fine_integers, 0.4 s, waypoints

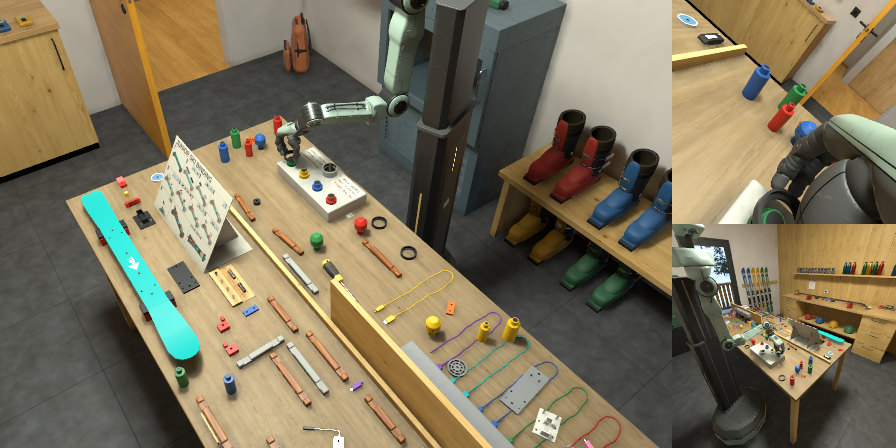R 372 318 935, 0 0 -100, 98 -19 0, 50, tips 21 19 149, 31 85 150, 8 90 149, -14 52 68. Base. Camera -771 1651 2298, 40 -58 -71, -82 -57 0
37221,31845,93452,-24250,-19931,-9,4960,2072,1883,14907,3087,8475,15025,810,9032,14927,-1354,5216,6765,0,0,0

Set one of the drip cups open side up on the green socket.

37300,31786,93272,-24252,-19934,-2,3495,2162,2694,14847,2995,8012,14877,806,8781,14893,-1353,5225,6767,0,0,1
